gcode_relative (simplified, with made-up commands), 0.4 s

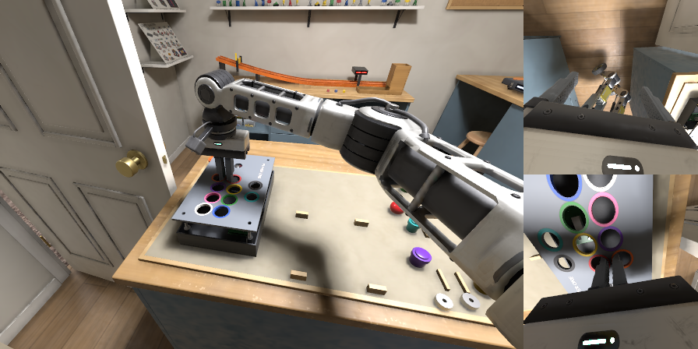R 554 -92 96, 1 0 -100, 50 87 1, 8. L 250 360 195, 0 0 -100, 71 -70 0, 110. Base. Camera 122 -29 420, 76 -27 -59, -34 -94 0

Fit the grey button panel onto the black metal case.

T1 G91 G1 X0.5 Y0.2 Z-16.0 A0.0 B0.0 C0.0 S0.0
